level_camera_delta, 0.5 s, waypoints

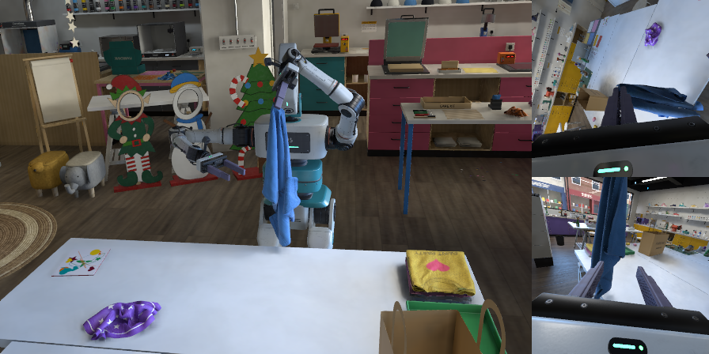R -152 681 1843, 71 14 -69, -69 0 -72, 71. L 24 394 1751, -26 55 -79, -43 67 61, 3. Base. Camera 1725, -1 35 94, 100 4 0

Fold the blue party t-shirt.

R512499490501503501498 L504500491500493500501 B500500500
